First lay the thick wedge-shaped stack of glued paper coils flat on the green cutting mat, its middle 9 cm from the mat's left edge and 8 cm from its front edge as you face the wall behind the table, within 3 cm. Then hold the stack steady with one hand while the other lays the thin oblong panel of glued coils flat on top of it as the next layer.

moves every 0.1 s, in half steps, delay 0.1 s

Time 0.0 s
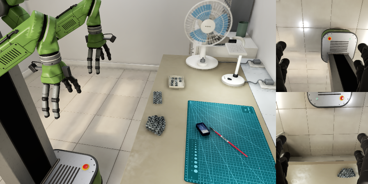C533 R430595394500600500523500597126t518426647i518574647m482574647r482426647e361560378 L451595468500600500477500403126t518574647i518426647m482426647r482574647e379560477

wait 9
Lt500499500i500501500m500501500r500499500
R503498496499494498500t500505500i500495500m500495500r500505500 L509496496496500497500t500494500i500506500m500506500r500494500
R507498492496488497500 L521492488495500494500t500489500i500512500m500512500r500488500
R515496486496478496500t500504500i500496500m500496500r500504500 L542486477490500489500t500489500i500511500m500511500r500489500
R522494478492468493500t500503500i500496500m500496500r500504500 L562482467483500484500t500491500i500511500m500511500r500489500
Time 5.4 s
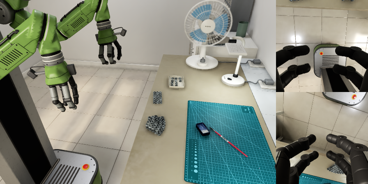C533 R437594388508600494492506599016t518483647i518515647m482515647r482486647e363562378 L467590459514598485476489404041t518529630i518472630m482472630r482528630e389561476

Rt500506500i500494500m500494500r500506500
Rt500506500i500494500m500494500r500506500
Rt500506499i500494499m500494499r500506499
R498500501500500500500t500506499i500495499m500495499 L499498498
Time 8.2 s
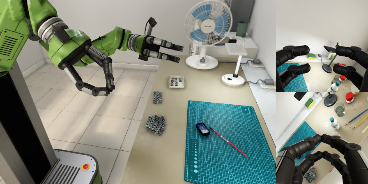C533 R480553346564569467428539442000t518492646i518505646m482507646r482494646e379559378 L526553393572492431436456437041t518529630i518472630m482472630r482528630e414582466

R532428466462470510500 L512456546465464475500
R528434471467474510500e590508478 L512464546470462484500
R522444478472478507500e579510479 L508472538475462490500e488472499
R519452484478484504500 L507480532480464496500
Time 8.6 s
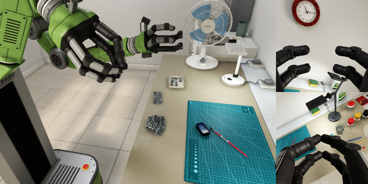C533 R487538339567565463441516421000t518492646i518505646m482507646r482494646e394556374 L529543402583467455444451433041t518529630i518472630m482472630r482528630e410583466

R513468487483488506500 L512496532483462506500
R510466488484488504500m500497498 L510498529486462512500
R508472489486490503500 L508506525487458520500
R505478493490492503500i500497498 L511516521488452530500
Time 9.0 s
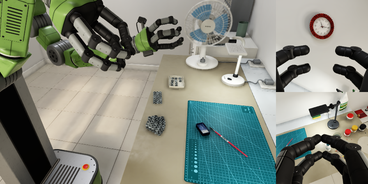C533 R491532336568563462448504414000t518492646i518505646m482507646r482494646e402553372 L531542409592467481464441427041t518529630i518472630m482472630r482528630e410577463

R503486496 L507526514493452539500
Re512506496 L500532509495456545500
R498500501499500498500t500502499 L491536504497460548500
Ri500496499 L485534505498464550500
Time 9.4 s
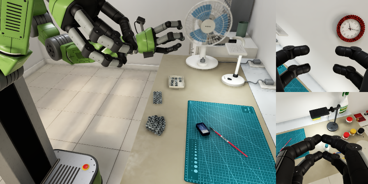C533 R491529335568562461450501413000t518493646i518506646m482507646r482494646e404552371 L533549412599494513505434425041t518529630i518472630m482472630r482528630e413568456

L477532507498466555500
L470530511498468555500
L465526515496468555500
L460524518496468555500
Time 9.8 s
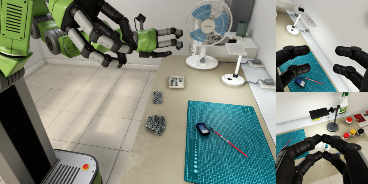C533 R491530335569562461450501413000t518493646i518506646m482507646r482494646e404553371 L528557414589529534545443432041t518529630i518472630m482472630r482528630e419558447

L456516520492466555500
L454512520489466555500
L453506519486466552500
Rr500503498 L453500517482468549500
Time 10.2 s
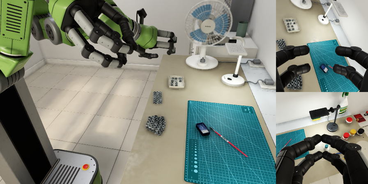C533 R491530335569562461450501413000t518493646i518506646m482507646r482494646e404553371 L518562417563560549577463448041t518529630i518472630m482472630r482528630e426546440

L454494512480470546500
Re504500498 L462492508481474538500e535444494
L471492505485480528500
L482494504490488516500
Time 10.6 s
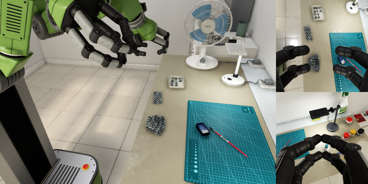C533 R491530335569562461450501413000t518493646i518506646m482507646r482494646e404553371 L509562419533581549593482468041t518529630i518472630m482472630r482528630e432532438

L491494504495494507500
hold
hold
hold
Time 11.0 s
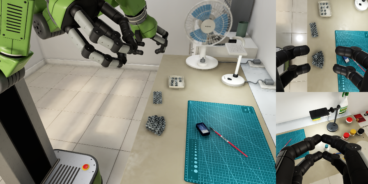C533 R491530335569562461450501413000t518493646i518506646m482507646r482494646e404553371 L508561419527584548595486472041t518529630i518472630m482472630r482528630e434529438

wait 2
R497496504 L497500504
hold
L496498504
L497498504
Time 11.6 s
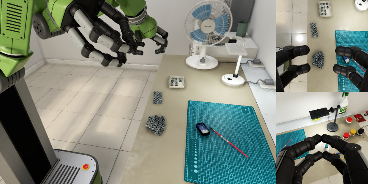C533 R491529335569562461450501413000t518493646i518506646m482507646r482494646e404553371 L508561419526584548595486472041t518529630i518472630m482472630r482528630e434529438

hold
Re500498500 Le505506497
R499502503e500500500 L499500503e505508497
R497508504e503508501 L497508504e504512498
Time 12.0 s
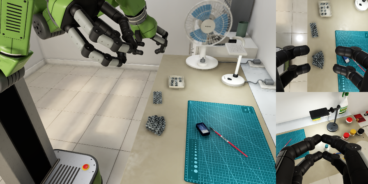C533 R491529335568562461450501413000t518493646i518506646m482507646r482494646e404553371 L507561419526584548595486472041t518529630i518472630m482472630r482528630e434529438

R497516504e503518501 L497516504e504518498
R496524502e502526499 L496526502e504528498
R498534501e500534500 L498534501e504536498
R498544501e500542500 L498544501e504542498
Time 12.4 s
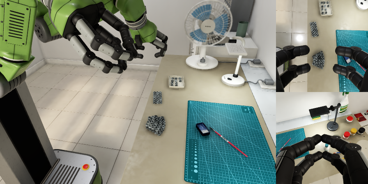C533 R491534336569562461450501413000t518493646i518506646m482507646r482494646e404556371 L507566419526584548595486472041t518529630i518472630m482472630r482528630e434533438

R499548503e498546501 L499548503e502548499
R499546503e500546500 L499546503e502548499
R497544504e503544501 L499544503e502546499
R496542502e504544500 L496542502e502544499
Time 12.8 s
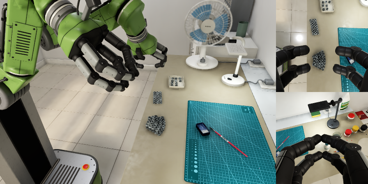C533 R491543336569562461450501413000t518493646i518506646m482507646r482494646e403565371 L508574419526584548595486472041t518529630i518472630m482472630r482528630e434542438

R496542502e504544498 L496542502e502544499
R498540501e504542498 L498542501e504544498
R498544501e502544499 L499544503e504546498
R499544503e502544499 L499544503e502546499
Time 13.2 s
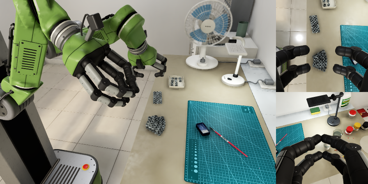C533 R491553335569562461450501413000t518493646i518506646m482507646r482494646e403574371 L507585419526584548595486472041t518529630i518472630m482472630r482528630e434551438

R499542503e503544501 L497542504e502544499
R497538504e504540500 L496540502e502542499
R496540502e502542499 L498542501e504542498
R498542501e502542499 L498542501e504544498
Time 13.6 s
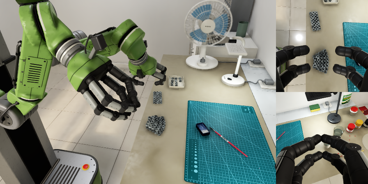C533 R491562336569562461450501413000t518493646i518506646m482507646r482494646e403583371 L507594419526584548595486472041t518529630i518472630m482472630r482528630e434560438

R498542501e502542499 L499540503e504542498
R499538503e503540501 L499538503e502540499
R497538504e503538501 L497538504e502540499
R499536503e503538501 L496536502e502540499
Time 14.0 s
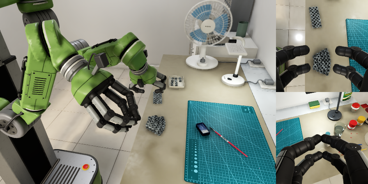C533 R491570336569562461450501413000t518493646i518506646m482507646r482494646e403592371 L508602419526584548595486472041t518529630i518472630m482472630r482528630e434569438

R498536501e502538499 L498536501e504538498
R498536501e502536499 L498536501e504538498
R498538501e502538499 L499538503e502540499
R496538502e502540499 L499540503e502540499
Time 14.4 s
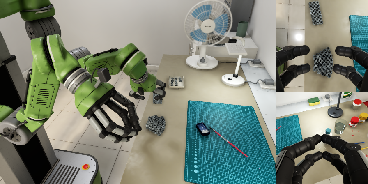C533 R491578335569562461450501413000t518493646i518506646m482507646r482494646e403600371 L507610419526584548595486472041t518529630i518472630m482472630r482528630e434577438

R497538504e503540501 L499540503e502540499
R499536503e503538501 L498536501e502538499
R499536503e503536501 L496534502e502538499
R498534501e502536499 L496534502e502536499
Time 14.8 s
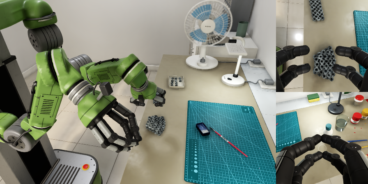C533 R491586336569562461450501413000t518493646i518506646m482507646r482494646e403608371 L508618419526584548595486472041t518529630i518472630m482472630r482528630e434585438

R498536501e502536499 L498536501e502538499
R498534501e502536499 L498536501e504536498
R498532501e503534501 L499532503e504534498
R498526501e506530499 L499526503e504530498
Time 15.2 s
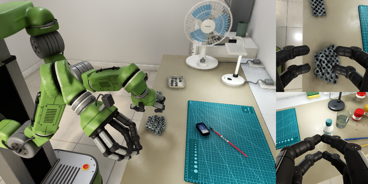C533 R491594335569562461450501413000t518493646i518506646m482507646r482494646e403616371 L507626419526584548595486472041t518529630i518472630m482472630r482528630e434593438

R497518504e509524500 L499518503e503524496
R497508504e504512500
Re503502501 Le503504496
hold
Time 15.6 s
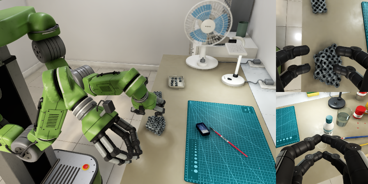C533 R491597336569562461450501413000t518493646i518506646m482507646r482494646e404620371 L508629419527584548595486472041t518529630i518472630m482472630r482528630e434597438

hold
hold
L498502501
L498506501500498500500
L498510501
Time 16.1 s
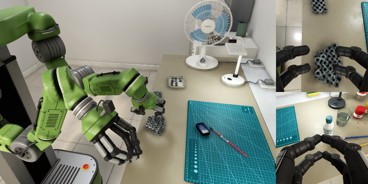C533 R491597336569562461450501413000t518493646i518506646m482507646r482494646e404620371 L507629419526584548595486472041t518529630i518472630m482472630r482528630e434597438

L500510500500496500500
L500510500
L500510500
L498510501498498501500
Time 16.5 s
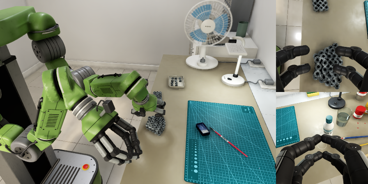C533 R491597336569562461450501413000t518493646i518506646m482507646r482494646e404620371 L508631419525584548596486474041t518529630i518472630m482472630r482528630e435598437

L498510501498496501500
L501510502
L501510502500496500500
L498510501
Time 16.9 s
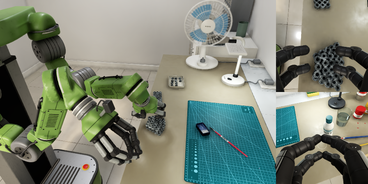C533 R491597336569562461450501413000t518493646i518506646m482507646r482494646e404620371 L508634419524584548596486476041t518529630i518472630m482472630r482528630e436599437

L498510501
L498508501
L498508501
L498508501
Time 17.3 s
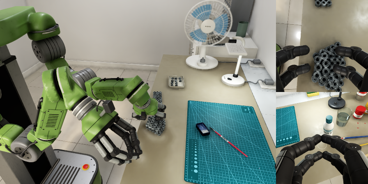C533 R491597336569562461450501413000t518493646i518506646m482507646r482494646e404620371 L508636419523584549596487477041t518529630i518472630m482472630r482528630e436601437

L498510501
L499508503
L499506503
L499502503
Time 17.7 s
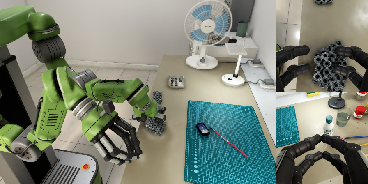C533 R491597336569562461450501413000t518493646i518506646m482507646r482494646e404620371 L508638419523584549596487477041t518529630i518472630m482472630r482528630e436602437

L498504501
L498504501r500501501
L498506501
L498498501500500500500
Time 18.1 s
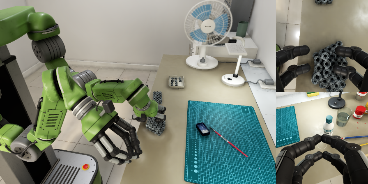C533 R491597336569562461450501413000t518493646i518506646m482507646r482494646e404620371 L508638419524584549596486477041t518529630i518472630m482472630r482528629e436603437

Lr500501502
Lr500501502
L499500503
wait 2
L499500503t500494500i500505500m500505500r500495500
L499498503t500488500i500511500m500511500r500489500
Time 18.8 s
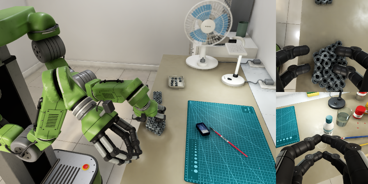C533 R491597336569562461450501413000t518493646i518506646m482507646r482494646e404620371 L508637419524584548596486477041t518529630i518472630m482472630r482528630e436603437

Lt500489500i500512500m500512500r500488500
Lt500492500i500505500m500505500r500493500
L496498502i500505500m500499500r500501500
Lt500507499i500501499m500503498r500497498
